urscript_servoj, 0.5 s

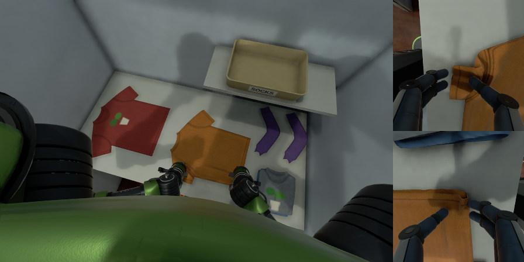R joints -45 -42 124 -35 -58 -118, 230 -147 37, 0 0 -100, -100 8 0, 36, tips 0 -27 146, 12 27 147, -12 26 147. L joints -65 -41 123 -38 -65 -108, 200 112 33, 0 0 -100, 100 -8 0, 36, tips 0 27 146, 12 -26 147, -12 -26 146. Torso joints 689. Base. Camera 88 11 891, 39 7 -92, 19 -98 0
servoj([-0.7873, -0.7303, 2.1571, -0.6139, -1.0152, -2.0544]) # right
rq_move(182) # right
set_thumb([0.000, -0.027, 0.146]) # right
set_index([0.012, 0.027, 0.147]) # right
set_middle([-0.012, 0.026, 0.147]) # right
servoj([-1.1300, -0.7186, 2.1399, -0.6686, -1.1268, -1.8858]) # left
rq_move(182) # left
set_thumb([0.000, 0.027, 0.146]) # left
set_index([0.012, -0.026, 0.147]) # left
set_middle([-0.012, -0.026, 0.146]) # left
set_torso([0.689])
set_base([0.000, 0.000, 0.0000])

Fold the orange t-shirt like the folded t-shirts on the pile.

servoj([-0.7599, -0.7435, 2.2633, -0.5740, -1.0770, -2.1405]) # right
set_index([0.012, 0.026, 0.147]) # right
set_middle([-0.012, 0.027, 0.147]) # right
servoj([-1.1228, -0.7429, 2.2326, -0.6481, -1.1768, -1.9379]) # left
rq_move(180) # left
set_thumb([0.000, 0.028, 0.146]) # left
set_index([0.012, -0.027, 0.147]) # left
set_middle([-0.012, -0.027, 0.146]) # left
